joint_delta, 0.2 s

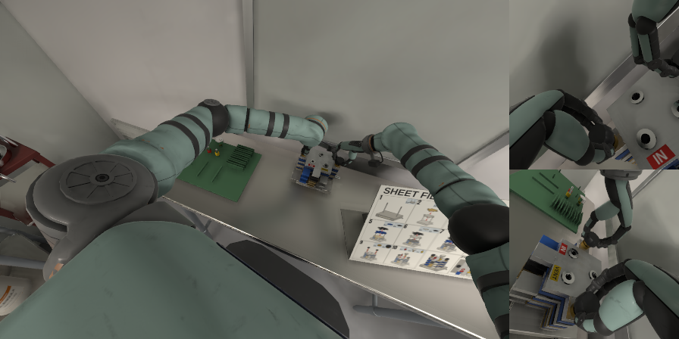R joints 72 17 -67 36 123 -63 -37, 591 -14 160, 0 0 -100, 28 96 0, 27, tips 13 20 104, 18 60 105, 3 60 105. L joints 67 35 -74 81 62 -84 107, 573 118 160, 0 0 -100, -97 -24 0, 27, tips 13 -19 105, 18 -58 106, 4 -59 105. Torso joints 440. Base. Head 33 54. Camera 58 40 673, 50 32 -81, 54 -84 0

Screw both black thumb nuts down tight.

R499528466566452559592484t501512497i499491498m500495498 L495516500512490551428483t502480494i499511497m500506498 B500500500 E500500
